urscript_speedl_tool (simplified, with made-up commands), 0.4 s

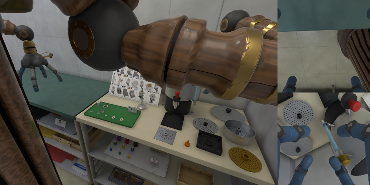R 323 265 614, 2 92 38, 6 -38 92, 68, tips 0 -48 179, 47 0 179, -10 40 176, -48 0 179. L -611 358 803, 0 100 1, 94 0 33, 195, tips 0 110 179, 110 0 179, 0 -110 179, -110 0 179. Base. Camera 548, 1 46 89, 100 -2 0

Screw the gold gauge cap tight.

right: speedl(in_tool([0.036, 0.044, 0.019, 0.00, 0.00, 0.00]), a=5)
right: rq_move(157)
right: set_thumb([0.000, 0.000, 0.000])
right: set_index([0.000, 0.000, 0.000])
right: set_middle([0.014, 0.015, 0.005])
right: set_ring([0.000, 0.000, 0.000])
left: speedl(in_tool([0.003, -0.001, 0.002, 0.00, 0.00, 0.00]), a=5)
left: rq_move(0)
left: set_thumb([0.000, 0.000, 0.000])
left: set_index([0.000, 0.000, 0.000])
left: set_middle([0.000, 0.000, 0.000])
left: set_ring([0.000, 0.000, 0.000])
set_base([-0.001, 0.001, 0.003])
